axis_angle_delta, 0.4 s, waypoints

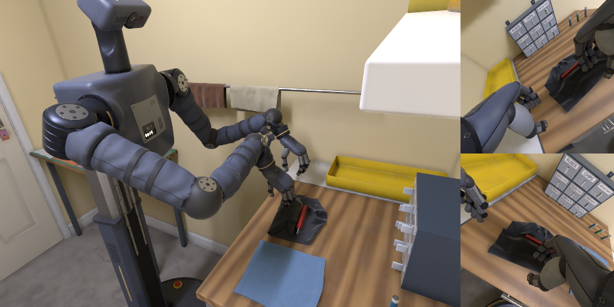R 479 133 205, -17 17 -97, 97 -16 -20, 35, tips 15 22 125, 21 72 125, 4 72 125, -12 73 122, -28 74 109. L 506 299 218, -3 -10 -99, -95 31 0, 36, tips 15 -21 124, 21 -72 126, 4 -72 125, -13 -73 122, -28 -75 109. Base. Camera 608 -654 768, -32 84 -44, 95 31 -8

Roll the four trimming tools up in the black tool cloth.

right position: 3.7 -6.4 1.0; rotation: -0.14 -0.87 0.48 7.0; gripper: 3.5; thumb: 0.0 -0.1 0.0; index: 0.0 0.1 0.0; middle: 0.0 0.0 0.0; ring: 0.0 0.1 0.0; little: 0.0 0.1 0.0
left position: 0.3 -0.6 -0.3; rotation: -0.04 0.03 -1.00 0.5; gripper: 3.6; thumb: 0.0 -0.1 0.0; index: 0.0 0.0 0.0; middle: 0.0 -0.1 -0.1; ring: 0.0 0.0 0.0; little: 0.0 0.0 0.0
